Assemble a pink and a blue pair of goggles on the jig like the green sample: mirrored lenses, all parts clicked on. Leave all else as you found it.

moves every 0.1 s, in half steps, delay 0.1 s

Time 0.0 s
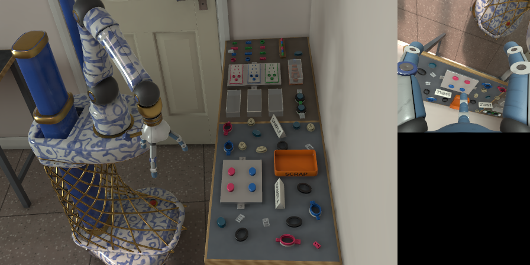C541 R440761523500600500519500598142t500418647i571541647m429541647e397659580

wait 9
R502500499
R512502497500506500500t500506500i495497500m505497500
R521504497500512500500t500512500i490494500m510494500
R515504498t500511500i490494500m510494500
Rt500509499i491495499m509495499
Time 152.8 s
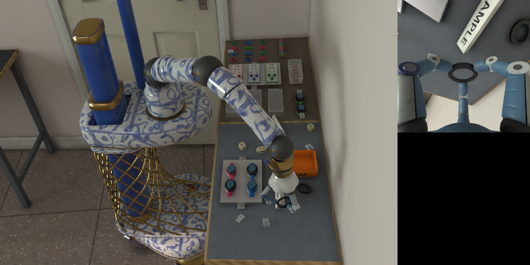C541 R535802501506600500600494502041t500470632i524513632m475514632e482701555

R475496532501466502500
R475500532501466502500i499498499
R475500532502464499500m502499500
R475498532502466499500
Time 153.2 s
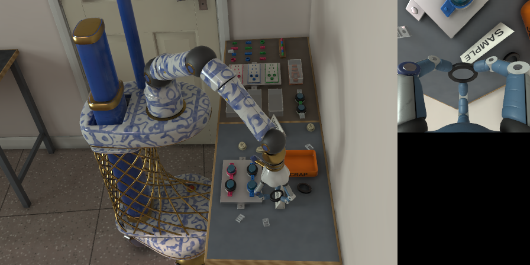C541 R530801508505600501596495528042t500470632i525513632m475514632e477695557

R475498532501466502500
R475500532501466502500
R475500532500466500500
R475500532500466500500
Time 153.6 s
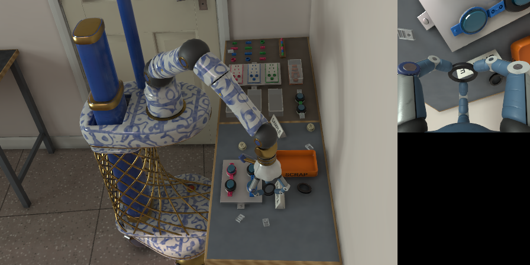C541 R524801515505600502585495552042t500470632i525512632m475514633e473689558

R475502532501466502500
R476502531503466501500i498500500m502498499
R476504531502466499500
R477504528500472500500
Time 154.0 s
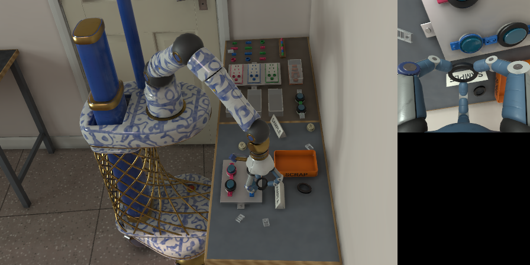C541 R519802522504600504569494572042t500470632i525513632m475514633e468685559

R479504524501480502500
R489504513501488502500
R498502504
hold
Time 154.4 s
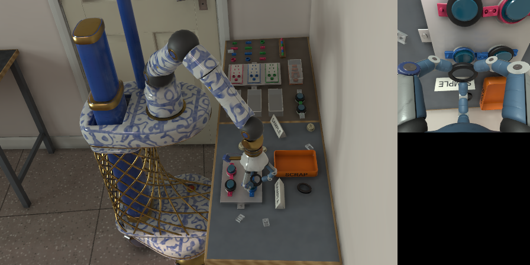C541 R516803526503600504558495581042t500470632i525513633m475513633e467684560

hold
R494504501500502500500
R487510505498504501500
R485516507497506499500
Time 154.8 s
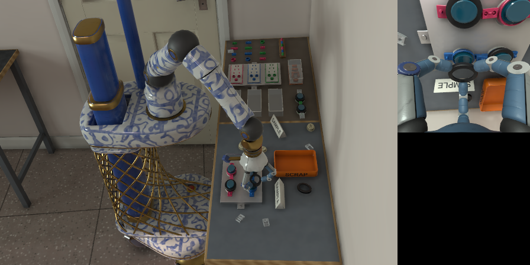C541 R514804527503600504559495580042t500470632i525513633m475513633e467684560

R487518505497506499500
R491516501
R494516501
R498512501
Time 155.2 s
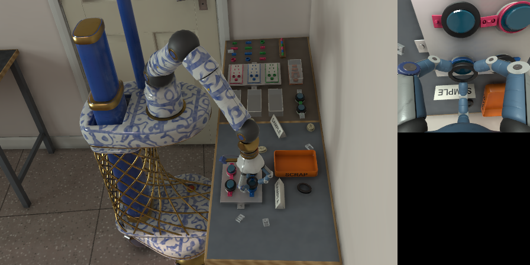C541 R512808527503600503562496579042t500470632i525513633m475513633e467685560

R500508500m502499499
R500508500
R500508500
R500508500
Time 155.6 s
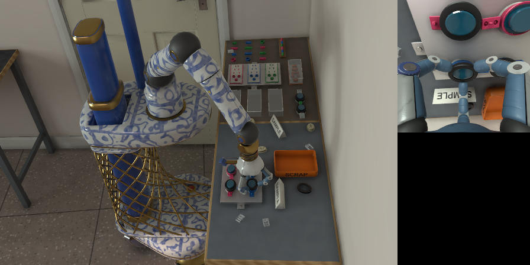C541 R512810527503600503561496579042t500470632i525513633m475514633e468686559

R500506500
R500504500
R500502500
hold
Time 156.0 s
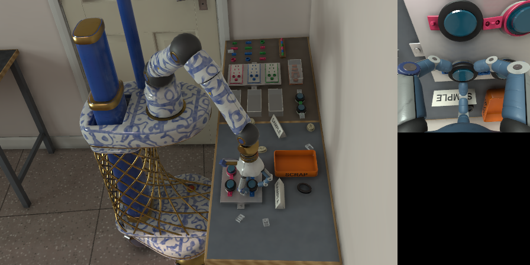C541 R512811527503600503561496579042t500470632i525513633m475514633e468686559

Ri498499499
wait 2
Rt500501500i499499500m501499500
Rt500500499i500500501m501500500
Rt500499500i501501500m499501500
Rt500498500i502501500m498501500
Rt500498501m498501500
Ri502501500
R500496500t500499500i501501500
R500488500i501501500
R500484500i500501500
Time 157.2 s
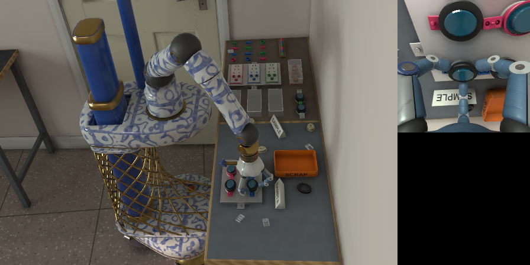C541 R512810527503600503562496579047t500468632i527515633m473515633e468686559

R500486500t500501500m500501499
Rt500505500i495498499m505498499
R500498500499500503500
R500502500i495498500
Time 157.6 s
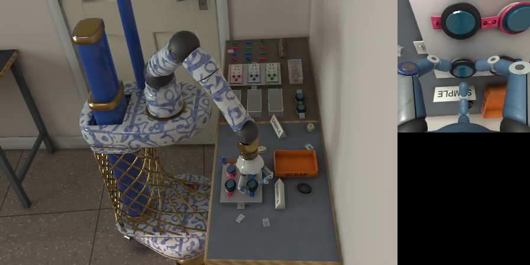C541 R512808527503600503562496579043t500470632i525514633m475515632e467685560

R500502500497500502500t500504500i496498500m504498500
R500502500497500502500i498499499m502499499
R501502502498500504500t500507498i493496496m507496497
R500504500t500499500i499500500m500500501
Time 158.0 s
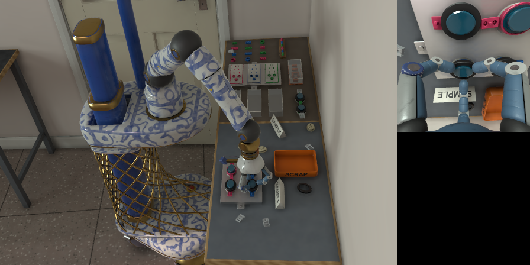C541 R512808527500600501562499579031t500476632i520512631m480512631e470685561

R498510501t500503498i494496497m506496497
R498512501t500499501i502501502m498501502
R500512500t500503499i497498499m504498499
R501514502t500499503i504502503m497502503
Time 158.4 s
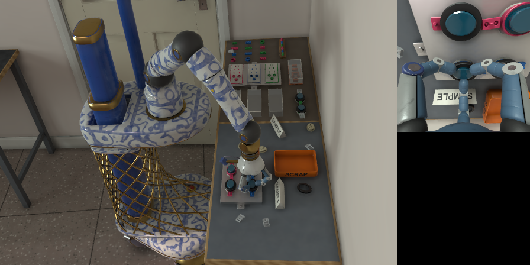C541 R512810527500600500562500579026t500477631i517510630m482511630e470685560

R501518502500500500500t500499503m496502503
Ri505503503m495502504
R501518502i505503504
Rt500498504i506503505m494502506
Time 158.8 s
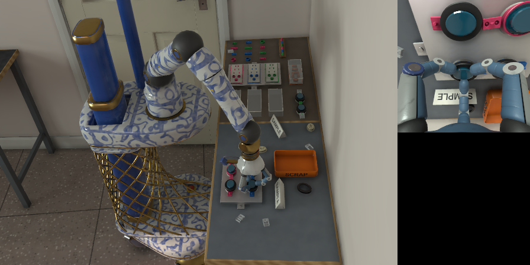C541 R512810527500600500562500579026t500478631i518510630m483511630e470686560

hold
Ri507504505m493503506
R501514502t500493504i510506505m489505505
R501506502t500492504i511507505m488505505
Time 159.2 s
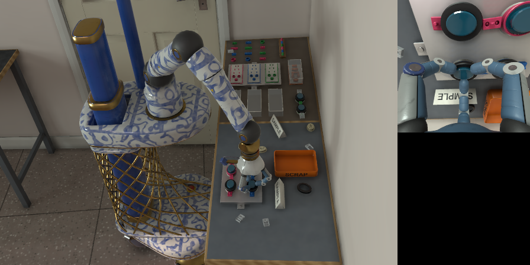C541 R512810527500600500562500579028t500477631i519511631m481511631e470685561

R501498502t500491504i511507505m487506505
R499492503i510506504
R500484500500496500500t500491503i503502500m496503500
R500478500500488500500t500493501
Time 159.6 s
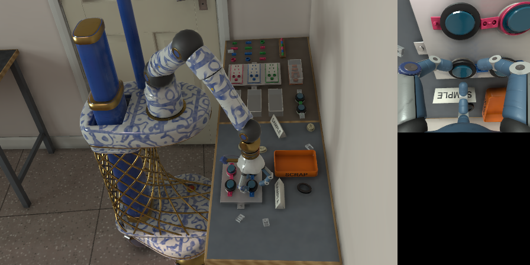C541 R512808528500600500561500579051t500469635i530518636m470516636e470685561

R511476498500480500500t500498499i499499498m502500498
R528474497500472500500t500501498i499499499
R550476498500468500500t500502498
R573484498500466500500
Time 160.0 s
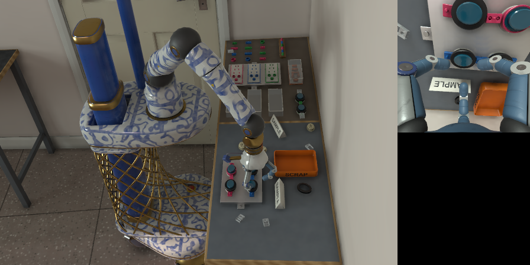C541 R518802527500600500544500590051t500466634i529517634m471517634e469684562

R590492498500466500500
R597496498500466500500
R601500498500466500500
R600504496499466498500
